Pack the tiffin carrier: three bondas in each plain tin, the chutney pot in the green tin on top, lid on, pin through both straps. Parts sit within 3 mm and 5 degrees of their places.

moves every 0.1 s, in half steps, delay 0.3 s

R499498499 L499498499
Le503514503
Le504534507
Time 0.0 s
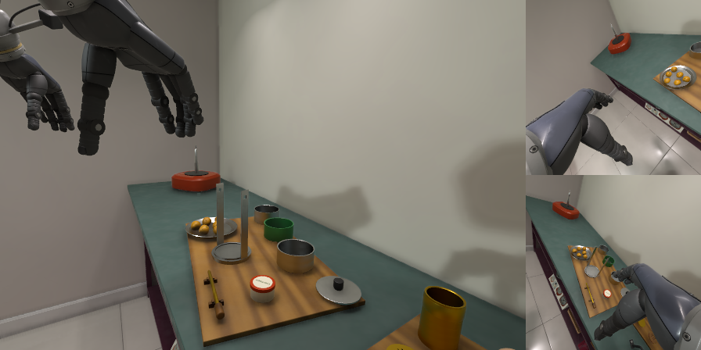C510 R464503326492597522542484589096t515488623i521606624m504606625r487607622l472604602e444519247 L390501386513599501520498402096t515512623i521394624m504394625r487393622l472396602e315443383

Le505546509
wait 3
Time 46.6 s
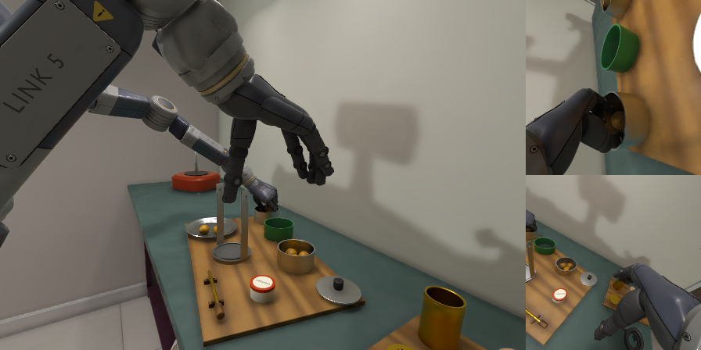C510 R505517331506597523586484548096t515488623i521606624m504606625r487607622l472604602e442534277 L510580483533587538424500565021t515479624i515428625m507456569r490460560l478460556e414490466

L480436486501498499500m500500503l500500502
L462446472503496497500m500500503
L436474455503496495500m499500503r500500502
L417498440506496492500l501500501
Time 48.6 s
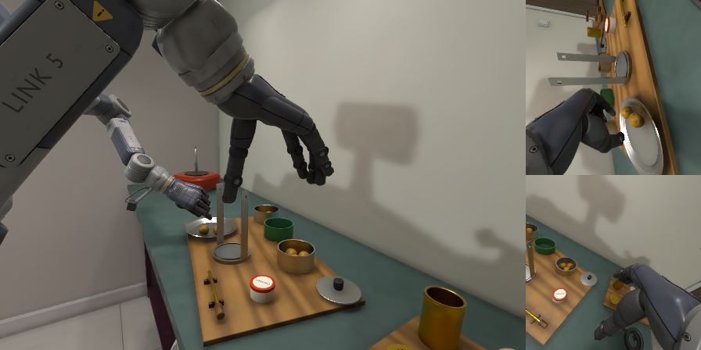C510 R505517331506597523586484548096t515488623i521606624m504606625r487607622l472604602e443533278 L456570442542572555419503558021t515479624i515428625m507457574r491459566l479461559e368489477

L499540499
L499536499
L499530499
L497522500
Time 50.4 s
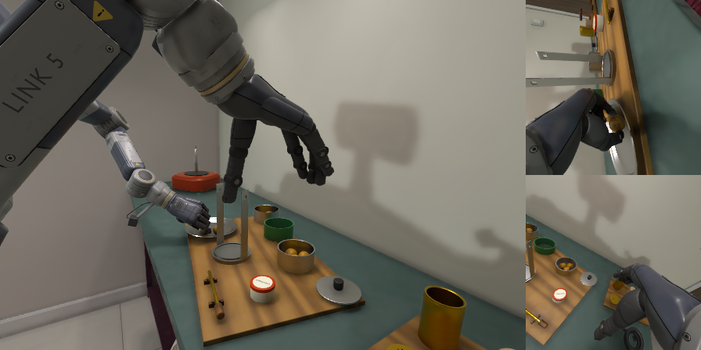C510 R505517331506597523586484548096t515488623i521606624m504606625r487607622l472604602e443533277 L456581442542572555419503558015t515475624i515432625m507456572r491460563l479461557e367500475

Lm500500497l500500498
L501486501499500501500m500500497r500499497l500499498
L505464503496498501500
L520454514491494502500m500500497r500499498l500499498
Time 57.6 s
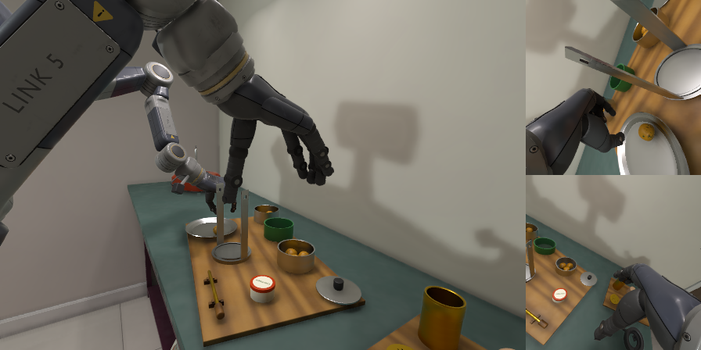C510 R505518331506597523586484548096t515488623i521606624m504606625r487607622l472604602e442533278 L471567445510590543401513496021t515479625i515428626m507457574r490460566l479461560e411464468

L496504496504500504500e506512497
hold
L497498500500500500500
hold
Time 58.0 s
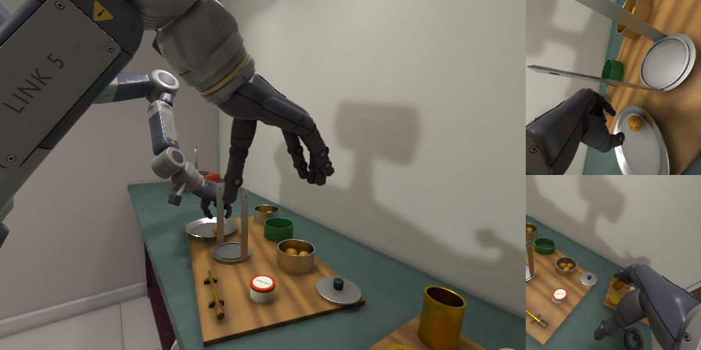C510 R505517331506597523586484548096t515488623i521606624m504606625r487607622l472604602e443534278 L468570442500586551400504494021t515479625i515428626m507457574r490460566l479461560e417470465

L499502499t500503500i500497500
L500518500t500504500i500496500e496530504
Re501500499 L499534499e485554511
L497538500e478562514
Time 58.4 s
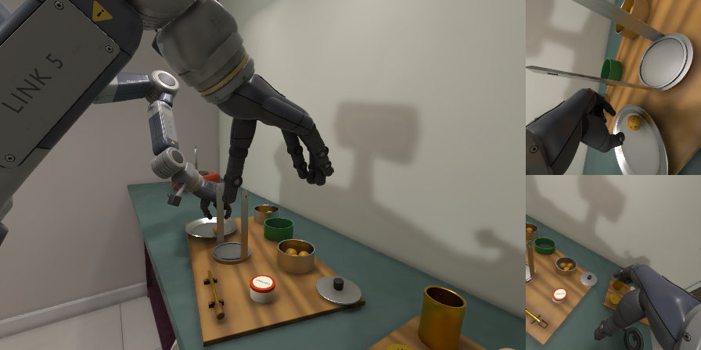C510 R505517331506597523586484548096t515488623i521606624m504606625r487607622l472604602e442533278 L467570442500586552400503494021t515479625i515428626m507457574r490460566l479461560e417471465

L497536500e480556510
L499530501e483548505
L499522499e490534501
Le493520501
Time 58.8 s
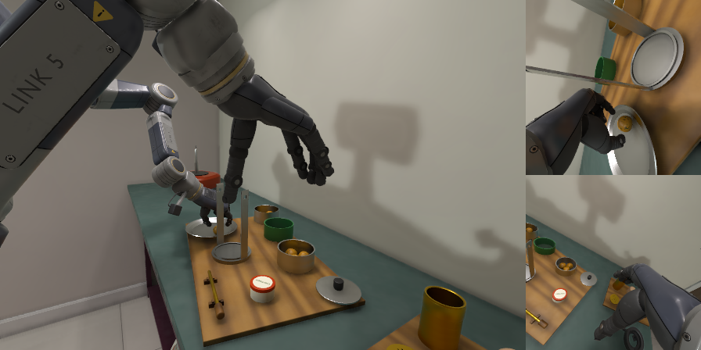C510 R505518331506597523586484548096t515488623i521606624m504606625r487607622l472604602e443534277 L468577442499586552400503494027t515482624i515424626m507457574r490460566l479461560e414480467

L499502499
hold
hold
Lt501494500i500505500
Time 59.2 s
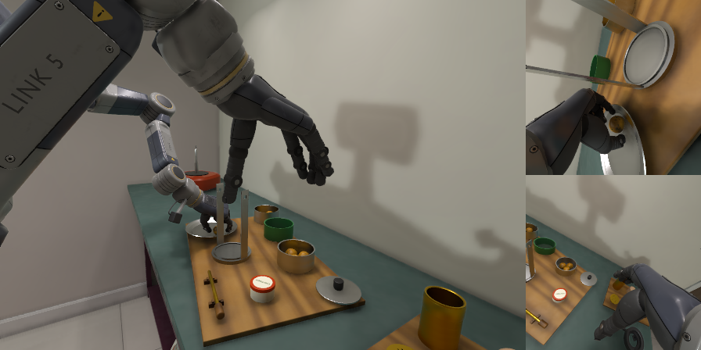C510 R505518331506597523586484548096t515488623i521606624m504606625r487607622l472604602e443534277 L467581442500586552400503494027t515482624i515424626m507457574r490460566l479461560e411488468

Lt500487500i500513500
Lt500495499i500505499
Lt500498500i500504500
Lt501497499i501506499
Lt501492498i501510498m500500498r500500498l500499498
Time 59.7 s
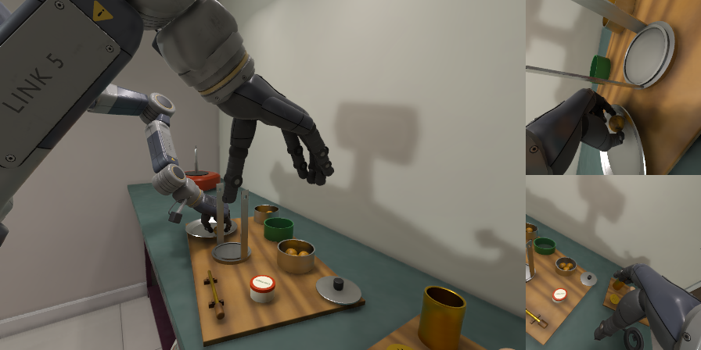C510 R505517331506597523586484548096t515488623i521606624m504606625r487607622l472604602e443534277 L468581442500586552400503494016t515475625i515431626m507457574r490460566l479461560e411488468

Lt501490498i501510498m500500497r500500497l500500497
Lm500500497
Lm500500497r500500497l501500497
Lm500500497r499500497
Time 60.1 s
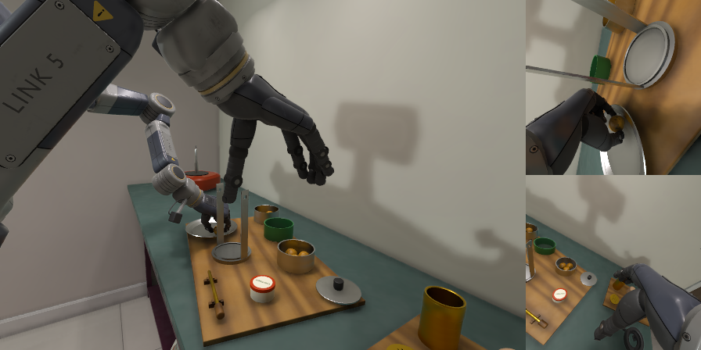C510 R505517331506597523586484548096t515488623i521606624m504606625r487607622l472604602e443534277 L468581442500586552400503494015t515475624i515433626m507456573r490459565l479461558e411488468

Lm500500497l501499498
L497496500m500500497r500500497l500500498
L497474500500498500500e481504509
L501448501500494500500m500500497r500499497l500500498e475494514
L512430511500484500500e492470509
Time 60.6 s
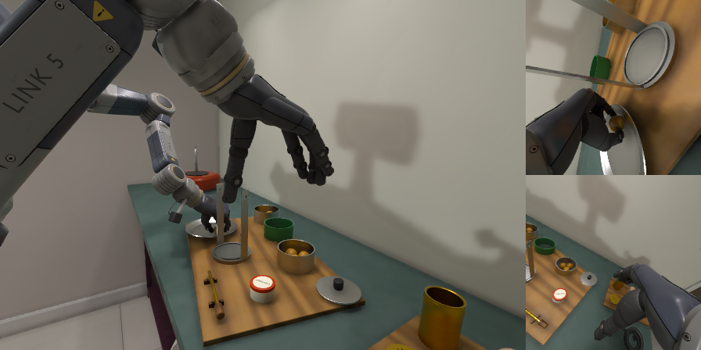C510 R505517331506597523586484548096t515488623i521606624m504606625r487607622l472604602e443534277 L468581442500586552400503494015t515475624i515433626m507456568r490460561l479461555e411488468

L528420523500476500500e507460502
L545424535499470501500m500499498r500499498l500499499e511462498
L556436544497468500500e517470492
L562454557497468500500e525478489
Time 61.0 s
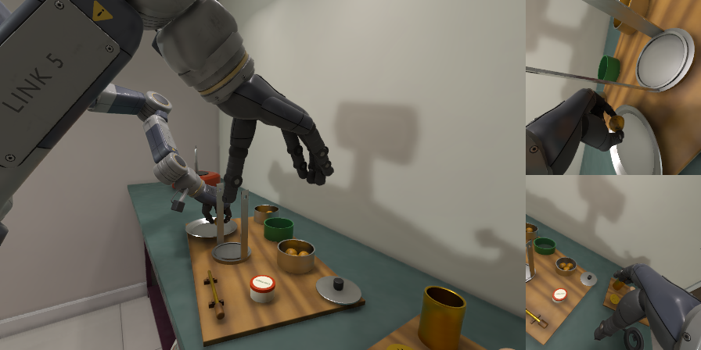C510 R504517331506597523586484548096t515488623i521606624m504606625r487607622l472604602e442533277 L469571443497586551401503488015t515475624i515433626m507456565r490459558l479460552e408485470

Re506504497 L564474566497468500500r499499499l500499499e526494484
L565492570497470500500e529508482
L561510574500474500500
L554528575500478500500
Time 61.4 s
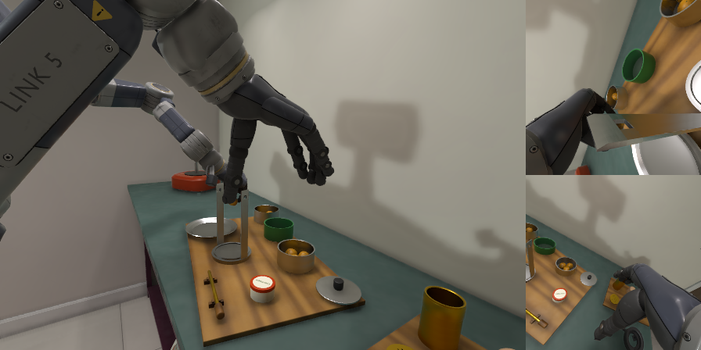C510 R505518331506597523586484548096t515488623i521606624m504606625r487607622l472604602e443534277 L480558453484587547406502465015t515475624i515433626m507455563r490458556l478459551e412478469

L551538575500480500500
L544540570501484501500
L538536560501486501500
L529524544503490500500
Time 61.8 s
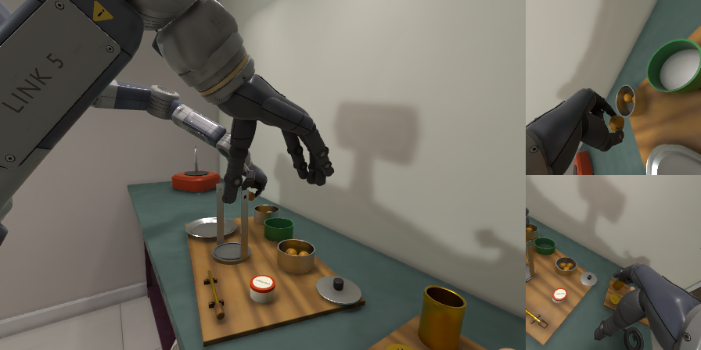C510 R505518331506597523586484548096t515488623i521606624m504606625r487607622l472604602e443533277 L493560469474587542416501446015t515475624i515433626m507455563r490458556l478459551e418482464

L520512528503494500500
L508504512
L500500503
hold
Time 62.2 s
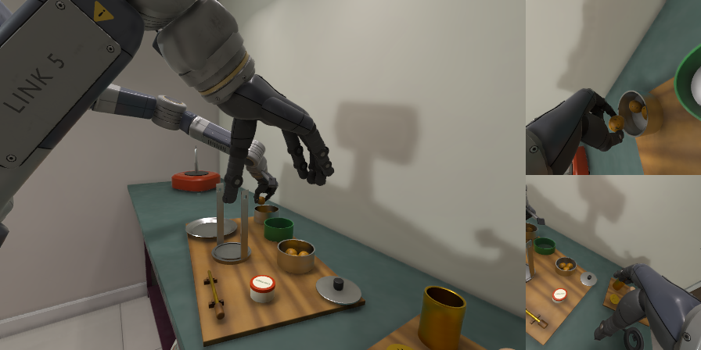C510 R505518331506597523586484548096t515488623i521606624m504606625r487607622l472604602e443533277 L502567482468587538422499437015t515475624i515433626m507455563r490458556l478459551e425490457

hold
L497514497494500505500
L499530493489500512500e523516472
L500540492489500512500
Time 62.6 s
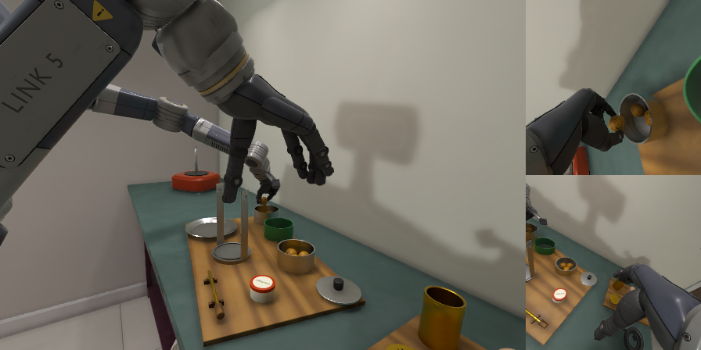C510 R505517331506597523586484548096t515488623i521606624m504606625r487607622l472604602e443533277 L504568483468587538423500436015t515475624i515433626m507455563r490458556l478459551e427491455

L500542494494500508500
L497538497497500505500
L499528499
L497514500
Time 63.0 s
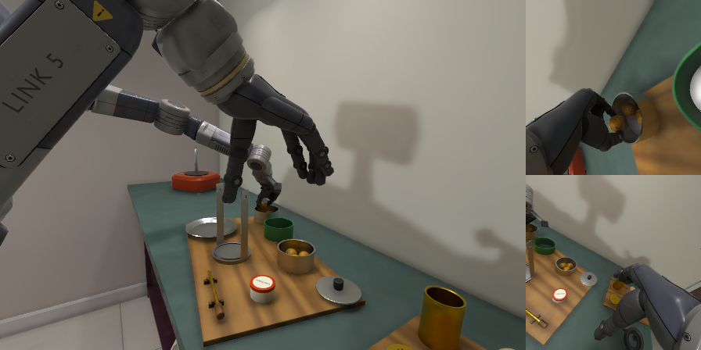C510 R505517331506597523586484548096t515488623i521606624m504606625r487607622l472604602e443533277 L504573482462586533423491436015t515475624i515433626m507455563r490458556l478459551e430494451

hold
hold
hold
Lt500496499i501504499
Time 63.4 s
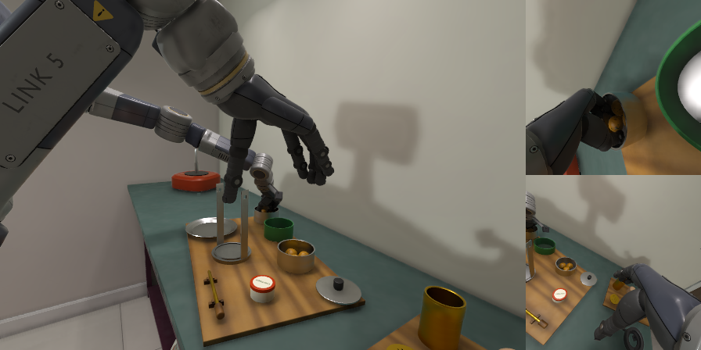C510 R505517331506597523586484548096t515488623i521606624m504606625r487607622l472604602e443533277 L504580482460586532424488436015t515475624i515433626m507455563r490458556l478459551e432499446

Lt499500500i500501500
Lt500502500i500498500
Lt500503500i500497500
Lt500503500i500496500
Lt500503500
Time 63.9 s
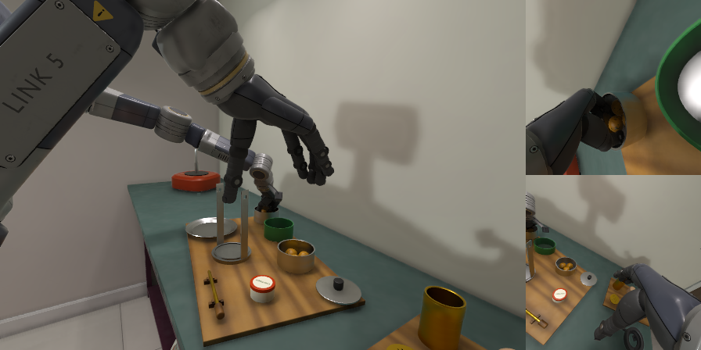C510 R505517331506597523586484548096t515488623i521606624m504606625r487607622l472604602e443533277 L504580482460586532424488437016t515475624i515433626m507455563r490458556l478459551e432499446

Lt501500500i500497500
hold
hold
Lt500501500
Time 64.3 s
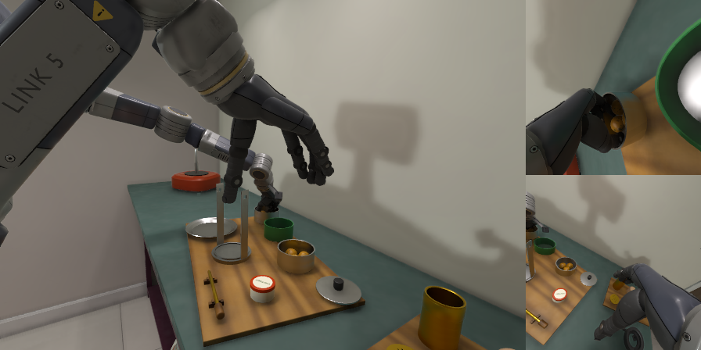C510 R505517331506597523586484548096t515488623i521606624m504606625r487607622l472604602e443533277 L504580482460586532424488437021t515478624i515429626m507455563r490458556l478459551e432499447

Lt500502500i500498500
hold
Lt500503500
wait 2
L496470498t500504500
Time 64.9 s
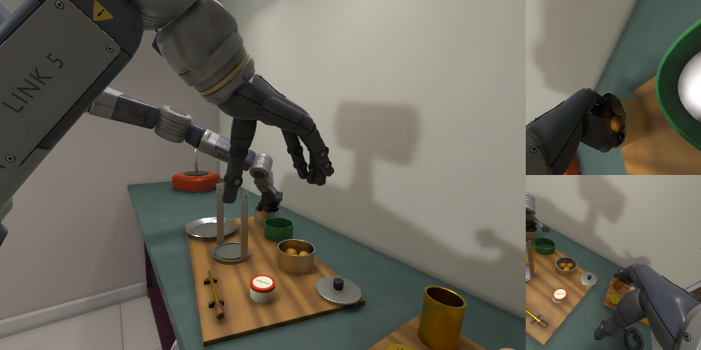C510 R505517331506597523586484548096t515488623i521606624m504606625r487607622l472604602e443533277 L504580482460586532424488437020t515477624i515428626m507455563r490458556l478459551e432499446

L497440497
L497418500t500502500m500500502r500501502l500501501
L497414500t500499501m500501506r501503503e492448524
L497428500i500501500r500501506l500501504
L497454497t500499500m499500506r500501504
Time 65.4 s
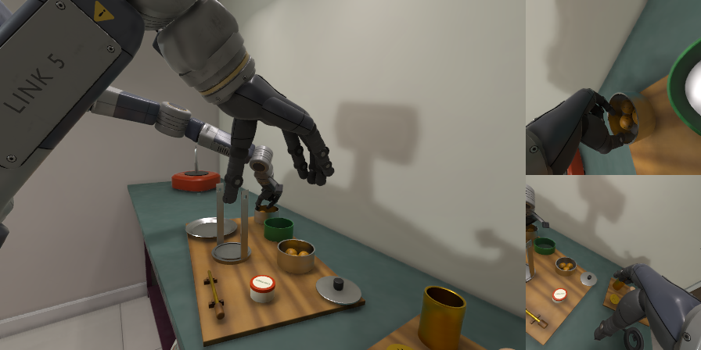C510 R505517331506597523586484548096t515488623i521606624m504606625r487607622l472604602e443533277 L504572482460586532424488437024t515480624i515427626m507455563r490458556l478459551e430495450

L497478497m499500506l501501506
Lr500500502
L497498500r500500502l501501504
Lr500500502
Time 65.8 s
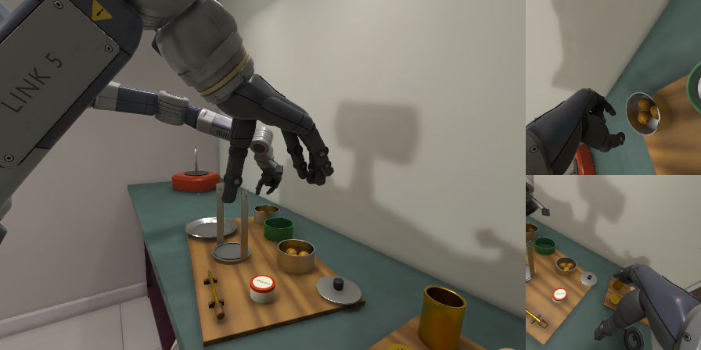C510 R505517331506597523586484548096t515488623i521606624m504606625r487607622l472604602e442533277 L504559482460586532424488437022t515479625i515427626m506456570r490460561l478460555e428486455

L497498500m500500501r500500502
Lt499506501i500491499m500499504r500500502
Lt498524500i500472496m499488524r499499516l500501504
Lt498540494i501455487m498454540r498477543l499494529
Lt500547483i502458485m498423530r495435546l494461545
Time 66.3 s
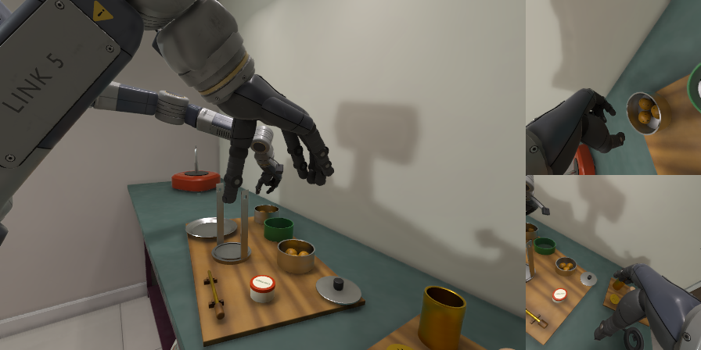C510 R505517331506597523586484548096t515488623i521606624m504606625r487607622l472604602e442533277 L503558482460586532424488437022t515479624i515427626m506457574r490460564l479461559e428486455

Lt500533484i503475489m499427508r498413521l490420523
Lt500518487i503487492r500434497l490425497
Lt501507493i504494495m501484493
Lm500496498r501491494l501486488
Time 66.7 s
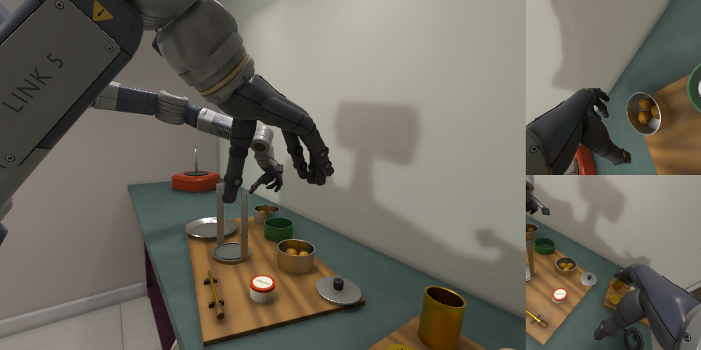C510 R505517331506597523586484548096t515488623i521606624m504606625r487607622l472604602e442533277 L504558482460586532424488437096t514518620i516384615m504414616r488437609l477454591e428486455

L499498499499500499500t501497503i502505504m500504504r500504504l504502503
L499502496496504493500t500488510i500511510m500512510r500511509l504508508
L500506494495508486500m500512510r500512509l502509509
L499508496495510480500t500489508i500510508m500511508r500505504
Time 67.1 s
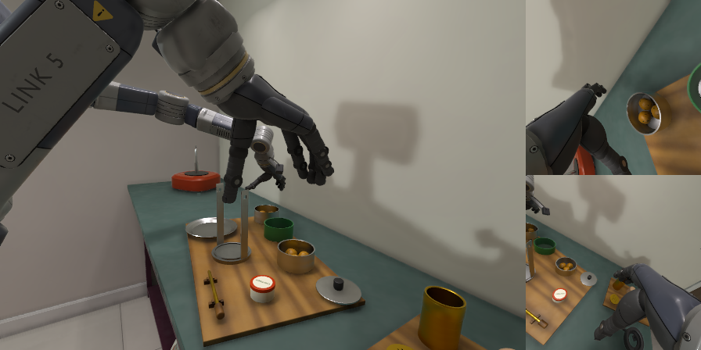C510 R505517331506597523586484548096t515488623i521606624m504606625r487607622l472604602e442533277 L504558482460586532424488437096t515536606i521371607m504370608r488371606l468379588e428486455

L499508496494514476500r500504503
L500508494492516473500t500496502r500503503
L499508493489514472500t500502499i500505502m500502501r500503502
L499510493489514472500t500505497i500501500m500500499e457510527
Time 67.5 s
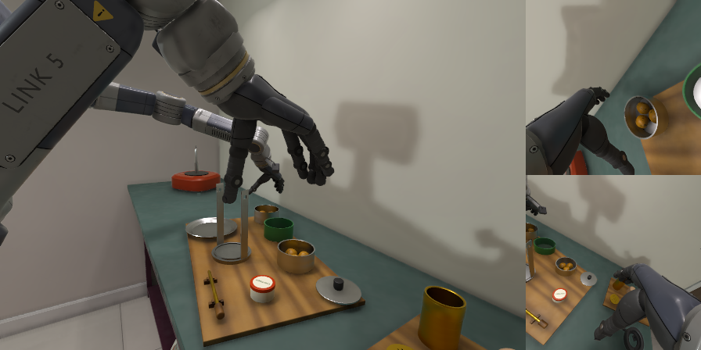C510 R505517331506597523586484548096t515488623i521606624m504606625r487607622l472604602e442533277 L504560481470590531420494441096t515525616i521382617m504383619r488382614l472387596e424486459

L500510494492516473500t501500500m500499500
L500508494493514474500t503497501m500499500
L497508494494512478500
L499506496494510484500t499498501
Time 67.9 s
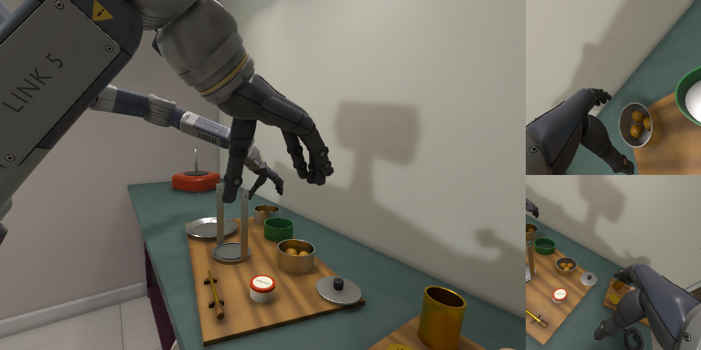C510 R505517331506597523586484548096t515488623i521606624m504606625r487607622l472604602e442533277 L506562480492596527413507450096t515523617i521388621m504386621r488385617l472388597e413488467

L500504497496506490500t498500500
hold
hold
hold
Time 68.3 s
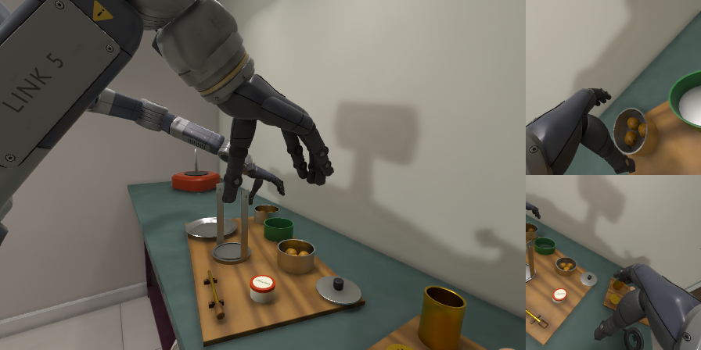C510 R505517331506597523586484548096t515488623i521606624m504606625r487607622l472604602e443533277 L507564479510597522411519458096t517520618i521387620m504385621r488385617l472388597e405492470

L499520499
L499542499
L499550499e509530486
L499542499e512526487
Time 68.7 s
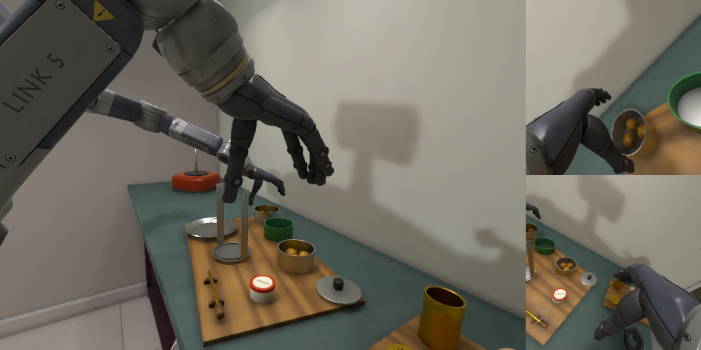C510 R505517331506597523586484548096t515488623i521606624m504606625r487607622l472604602e443533277 L507565478512597521411520459096t515520618i521387620m504385621r488385617l472388597e404493471

L499534496e511522488
L497528497e509518489
L497514500
hold
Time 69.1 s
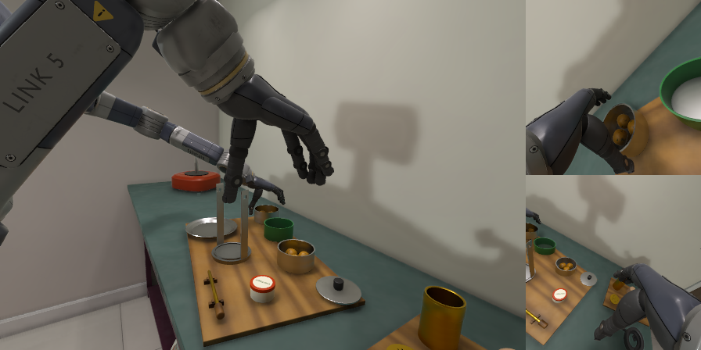C510 R505517331506597523586484548096t515488623i521606624m504606625r487607622l472604602e443533277 L507574478512597521411520459096t515520618i521386620m504385621r488385617l472388597e405499468

hold
Lt500496503i500504503m500505503r500504503l500503502
L499498499t500488506i500511506m500513505r500512505l500510507
Lt500487505i500514505m500513503r500513504
Lt500487503i500513503m500512502r500512502l500509506
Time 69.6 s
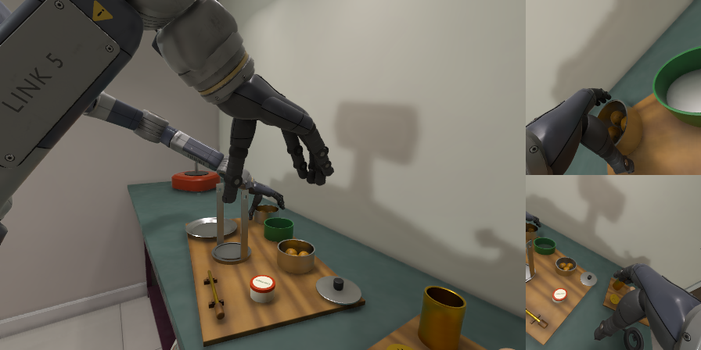C510 R505517331506597523586484548096t515488623i521606624m504606625r487607622l472604602e442533277 L507578478512597521411520459096t515520618i521387620m504385621r488385617l472388597e406501467

Lt500497501i499500500m500497500r500502500l500503502
Lt500490502i499502501m500497500
Lt500480503i499507502m500499500
Lt500480503i500511503m500503500
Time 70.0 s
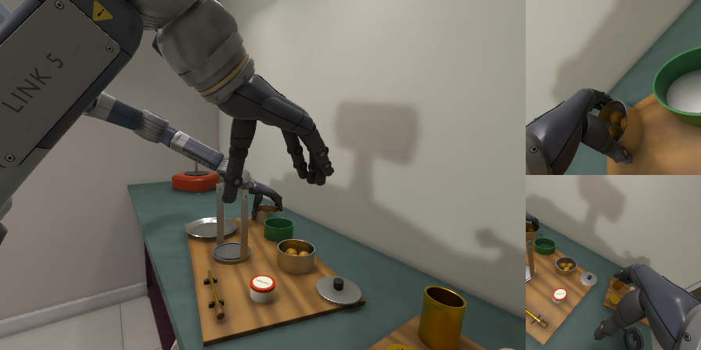C510 R505517331506597523586484548096t515488623i521606624m504606625r487607622l472604602e442533277 L507578478512597521411520459096t515509624i521398625m504399625r488399622l472398604e406501467

Lt500479503i500518504m500509501r500502500l501502501
Li500519504r500505500l501504502
hold
Lt501478503i499518504
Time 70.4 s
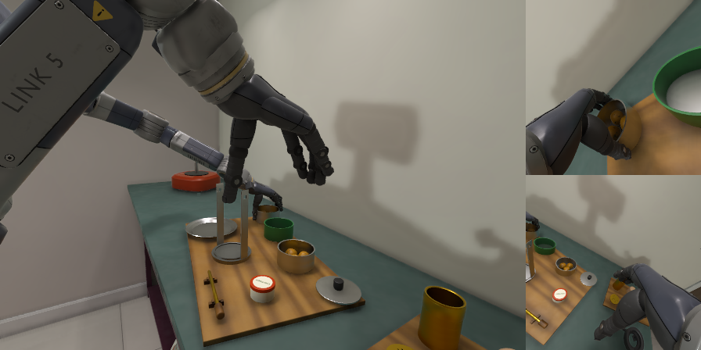C510 R505517331506597523586484548096t515488623i521606624m504606625r487607622l472604602e442533277 L507578478512597521411520459094t515505625i521395624m504396625r488397621l472399604e406501467

Lm500506500r500504501
L497494497
L496472493
L494446481
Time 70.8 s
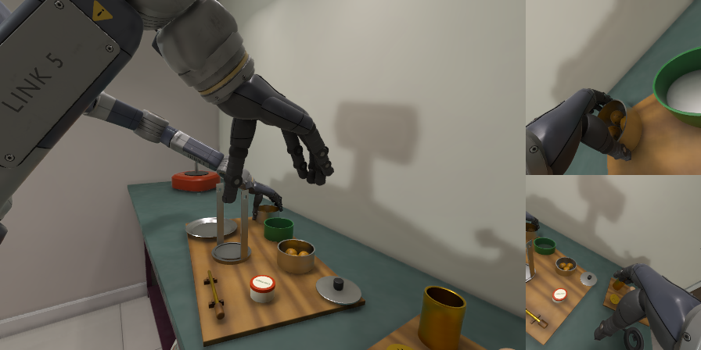C510 R505517331506597523586484548096t515488623i521606624m504606625r487607622l472604602e442533277 L507578478512597521411520459094t515506625i521396625m504398626r488401621l472403606e406501467

L484432455e488468516
L477426429e489466515
L475428415500498500500e500470508
L477432411e504474504
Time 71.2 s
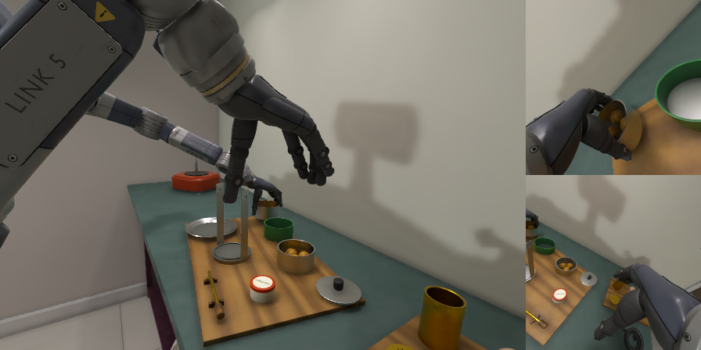C510 R505518331506597523586484548096t515488623i521606624m504606625r487607622l472604602e442533277 L506571475512597521411520459094t515507625i521396625m504398626r487401622l472403606e404498469

L477436411e511476501
L477436411e519476497
L475434409e526476493
L474432411e535470488
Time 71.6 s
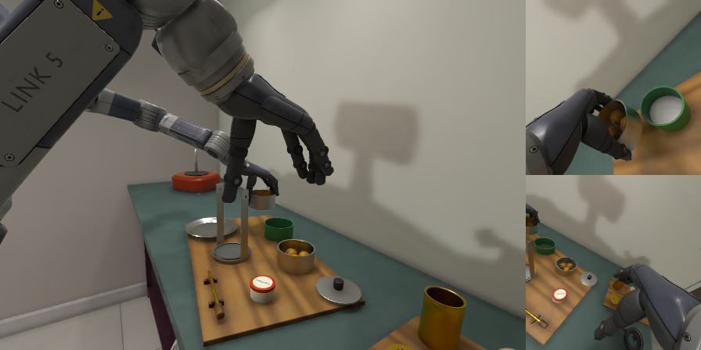C510 R505517331506597523586484548096t515488623i521606624m504606625r487607622l472604602e443533277 L501556457513597521412521458094t515507625i521396625m504398626r487401622l472403606e403492471

L474434411e539472484
L474434411500498500500e544474480
L472440415e547478474
L472448423e544478474
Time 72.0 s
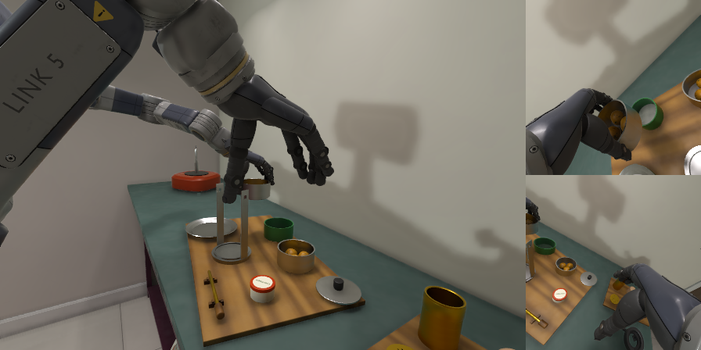C510 R505517331506597523586484548096t515488623i521606624m504606625r487607622l472604602e442533277 L496542438512597522412521458094t515507625i521396625m504398626r487401622l472403606e407486470

L476462443
L484476464500498500500
L491488484t500478503r500502500
L495494494
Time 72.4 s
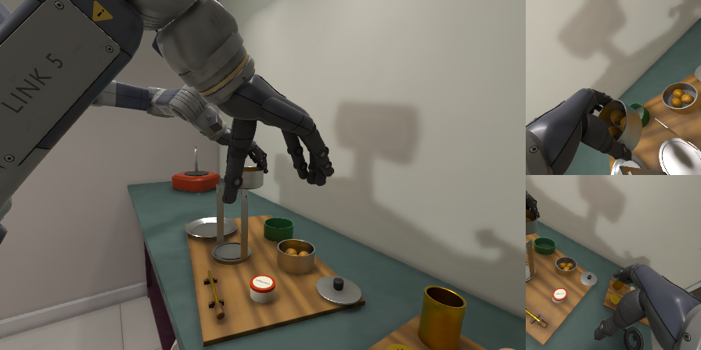C510 R505518331506597523586484548096t515488623i521606624m504606625r487607622l472604602e442533277 L490531421513597522412521457094t515507625i521396625m504398626r487401622l472403606e416481466

hold
hold
L488520487
L476544473
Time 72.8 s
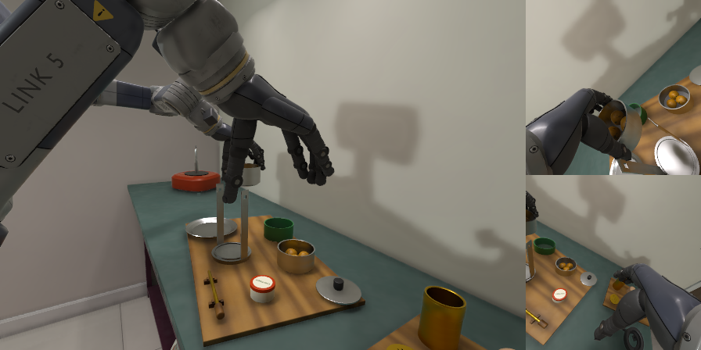C510 R505517331506597523586484548096t515488623i521606624m504606625r487607622l472604602e443533277 L489528418512597522413521456094t515507625i521396625m504398625r487401621l472403606e419480463

L469566469e512538487
L469578469e514540482
L477584477e509542484
L488586489e502544487
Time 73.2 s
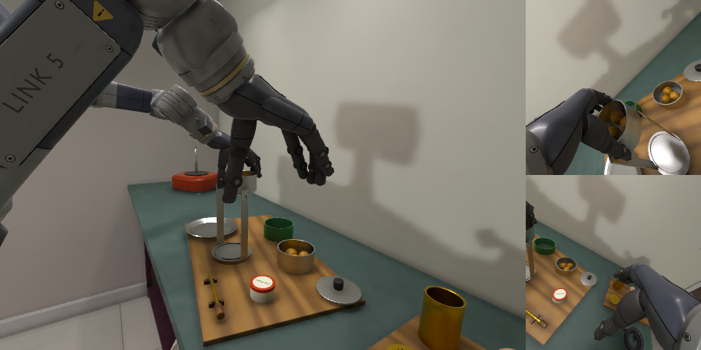C510 R505517331506597523586484548096t515488623i521606624m504606625r487607622l472604602e443533277 L486535414512597522413521456094t515507625i521396625m504398625r487401621l472403606e420483462

L496586498t500479503m500506501r501503501e498542491
L497584500e498542489
L497576500e498536489
L497566500e498532489
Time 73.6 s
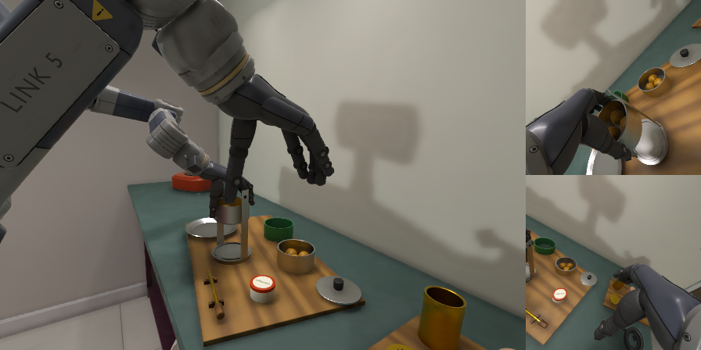C510 R505517331506597523586484548096t515488623i521606624m504606625r487607622l472604602e442533277 L482554411512597522412521456094t515507625i521396625m504398625r487401621l472403606e422493459

L497546500e499524490
L497528500e500514494
L499518499
L499516499
